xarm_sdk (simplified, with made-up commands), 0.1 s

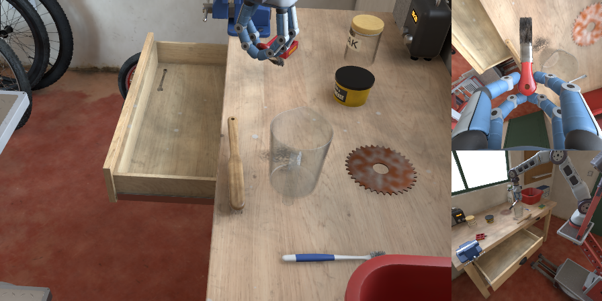R 781 202 426, -6 -12 -99, 91 -41 0, 19, tips 18 -17 146, 18 18 146, -18 5 142, -18 -5 142. Camera 739 -575 890, -2 73 -68, 100 5 3
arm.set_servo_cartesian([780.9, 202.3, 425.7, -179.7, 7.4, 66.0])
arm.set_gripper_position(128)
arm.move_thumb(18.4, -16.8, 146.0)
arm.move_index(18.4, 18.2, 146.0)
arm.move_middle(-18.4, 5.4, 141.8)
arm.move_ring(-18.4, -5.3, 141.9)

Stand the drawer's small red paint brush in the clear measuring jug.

arm.set_servo_cartesian([820.6, 173.0, 447.8, -180.4, 8.3, 69.9])
arm.set_gripper_position(30)
arm.move_thumb(18.4, 3.9, 137.0)
arm.move_index(18.4, -11.7, 132.0)
arm.move_middle(-18.4, -9.3, 134.3)
arm.move_ring(-18.4, 9.5, 134.3)
